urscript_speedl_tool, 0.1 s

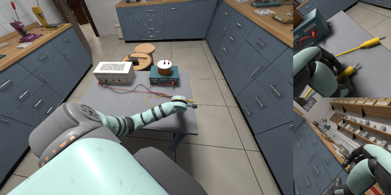R 549 396 17, 33 79 53, 56 -61 56, 14, tips 14 21 91, 14 58 92, 6 36 62. L 176 588 363, 24 97 0, 0 0 -100, 1, tips 15 -28 90, 16 -47 91, 5 -37 60. Base. Head 40 47. Camera 588, -7 80 60, 100 9 0

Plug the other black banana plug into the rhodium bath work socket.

speedl(in_tool([0.000, 0.000, 0.000, 0.00, 0.00, 0.00]), a=5) # right
rq_move(211) # right
set_thumb([0.000, 0.000, 0.000]) # right
set_index([0.000, 0.000, 0.000]) # right
set_middle([0.000, 0.000, 0.000]) # right
speedl(in_tool([0.019, 0.009, -0.101, -0.01, 0.00, 0.04]), a=5) # left
rq_move(253) # left
set_thumb([0.000, 0.000, 0.000]) # left
set_index([0.000, 0.000, 0.000]) # left
set_middle([0.000, 0.000, 0.000]) # left
set_base([0.000, 0.000, 0.00])
set_head([0.00, 0.00])
